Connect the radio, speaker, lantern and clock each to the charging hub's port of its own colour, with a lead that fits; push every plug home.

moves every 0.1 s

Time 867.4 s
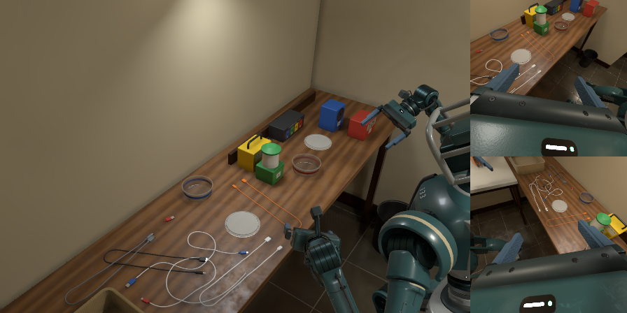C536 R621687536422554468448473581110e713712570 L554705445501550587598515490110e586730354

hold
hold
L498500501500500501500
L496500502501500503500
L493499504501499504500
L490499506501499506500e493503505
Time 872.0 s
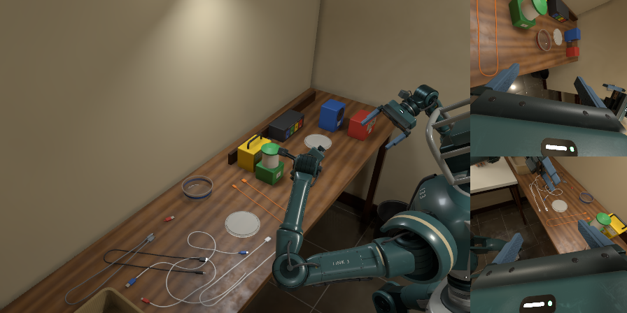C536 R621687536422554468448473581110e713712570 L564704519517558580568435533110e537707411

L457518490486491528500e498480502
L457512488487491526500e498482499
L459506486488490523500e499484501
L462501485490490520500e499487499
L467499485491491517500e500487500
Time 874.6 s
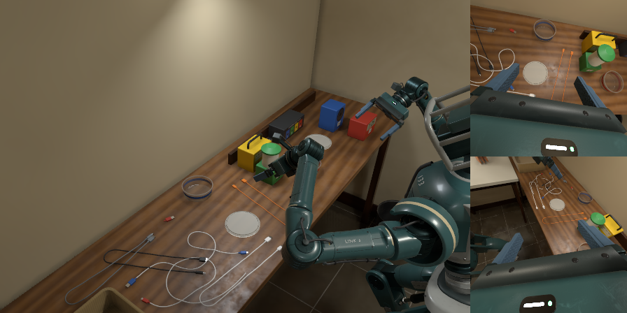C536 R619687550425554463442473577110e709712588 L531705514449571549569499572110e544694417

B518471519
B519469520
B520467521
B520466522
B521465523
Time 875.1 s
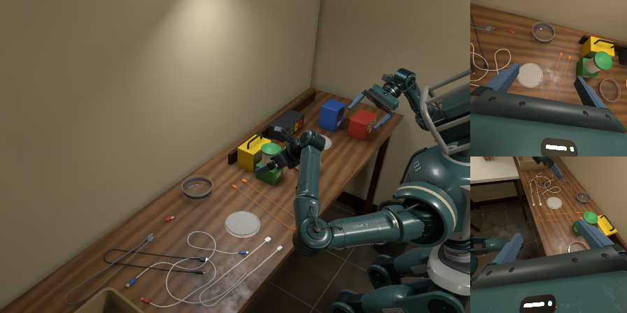C536 R617687566428554457436473572110e704712611 L532705524445571545563500577110e552694428

B522463524
B523462524
B523462524
B524461525
B523461525
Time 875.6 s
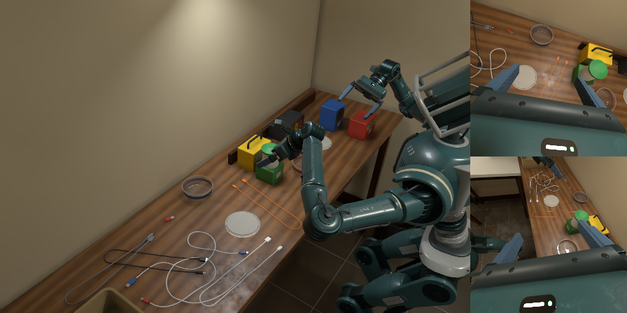C536 R613687585432554450430473566110e695712637 L532705534441571540556500583110e561694441

B523461525
B523462525
B524462525
L500501500 B523463524
B522464523
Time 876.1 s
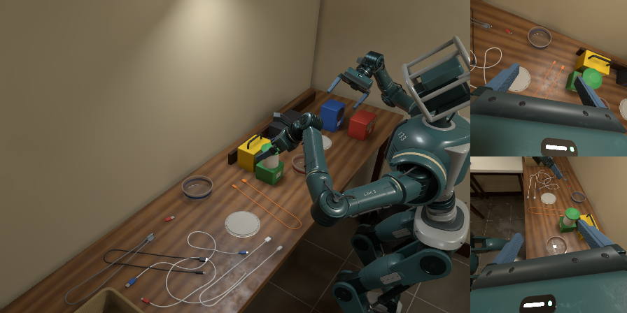C536 R606687603437554444424473559110e683712663 L531705545438571534548500588110e569694454

B521465523
B520466522
B519468521
B518470519
B517472518
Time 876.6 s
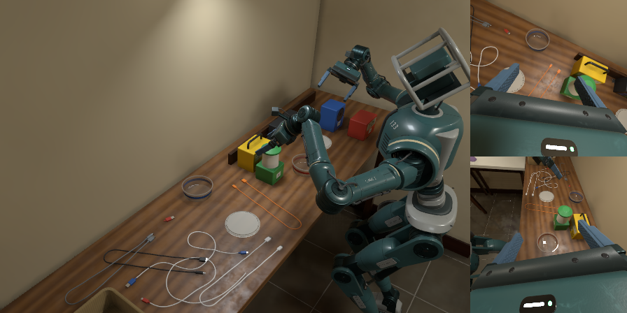C536 R600687617442554439419473553110e671712684 L529705554435571529541500591110e574694467

B515474517
B514476516
B513479513
B511482511
B509484510
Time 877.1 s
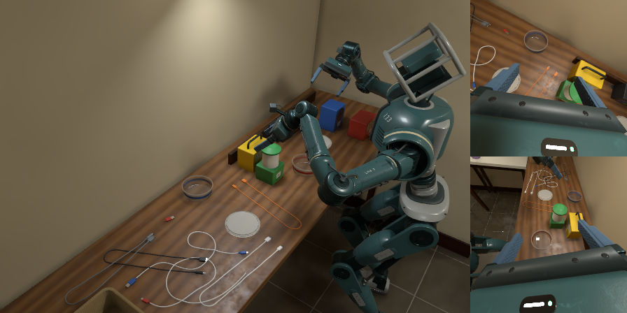C536 R595687627445554436417473548110e662712698 L527705560434571526536500593110e577694476

B507487509
B506490507
B504493504
B502496502
hold
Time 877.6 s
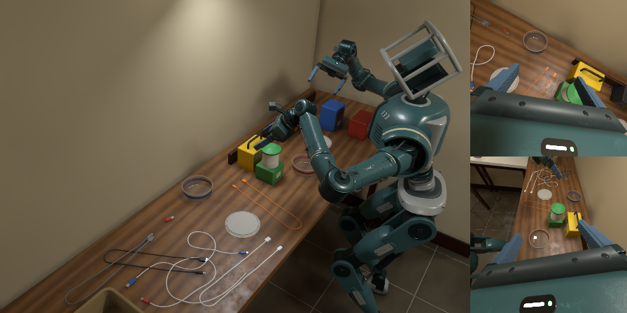C536 R593687630446554435416473547110e659712703 L527705562434571524534500594110e578694479

hold
hold
hold
R499501502500503498460 L502503506500502500500
R498502505501506496460 L505508512500504499500
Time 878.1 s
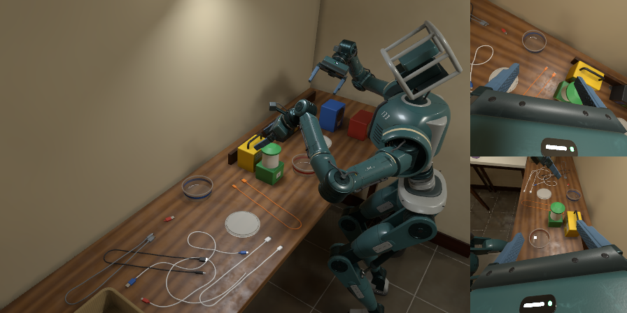C536 R593687630446555436416474548105e659711703 L527706562434571525535500594110e578694479

R497503508501509494460 L507513520499507499500
R497504510501511492460 L509516526499509499500
R497505511501513490460 L511518530499511499500
R496505511500514489466 L512520531499512498500
R497505511499514489500 L512520532499511498500
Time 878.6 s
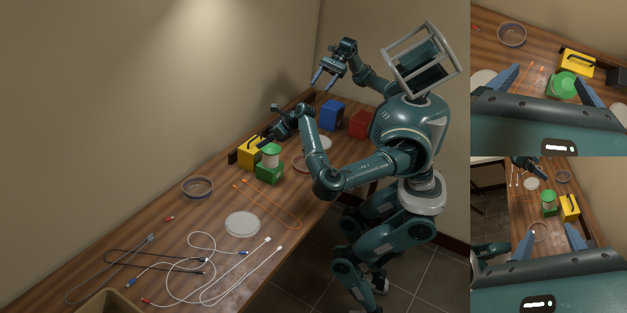C536 R591689635443565449425486565060e658706704 L533715576441573535551500586110e574697486

R497505511499514490500 L512520532499511499500
R497505511499513490500 L511518530499511499500
R497504509499511491500 L510516525499510499500
R498503506499508493500 L507512519500507499500
R499502504499505496500 L505508513500504499500e497499507
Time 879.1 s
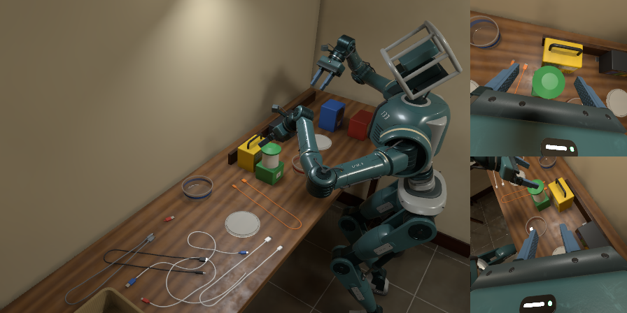C536 R590692641445574460441499580044e657703704 L538724592450575544566500575110e571702494

R500500502500502498500 L503504507e498498504
L501501502500501500500
L500500499
hold
hold
hold
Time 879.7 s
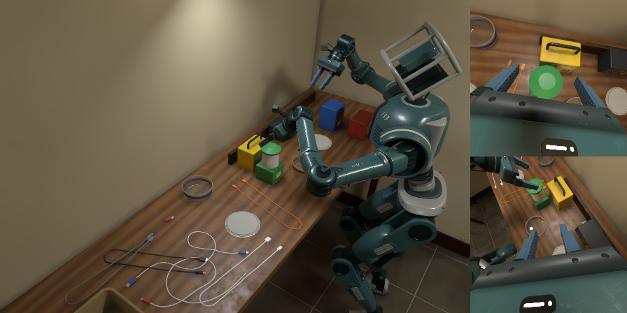C536 R590692641446574461441500581044e656703704 L539725593451575544567500574110e570701495

L500511500
L501522500
L502531501
L502535501
L502530500
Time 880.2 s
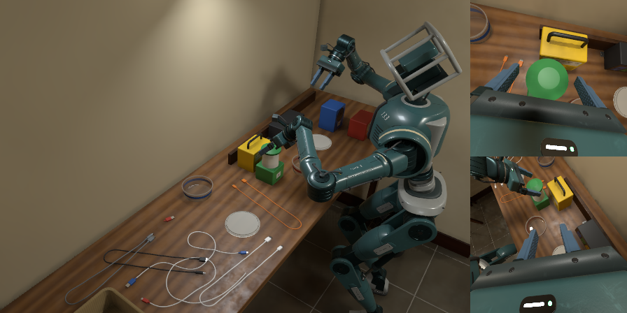C536 R590692641446574461441500581044e656703704 L539737593451575544567500574110e571707494

L501520499
L500510500500499500500
hold
hold
hold
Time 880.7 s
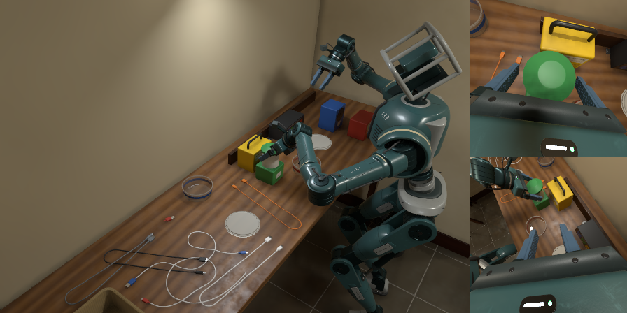C536 R590692641446574461441500581044e656703704 L539742593451575544566500575110e572710494

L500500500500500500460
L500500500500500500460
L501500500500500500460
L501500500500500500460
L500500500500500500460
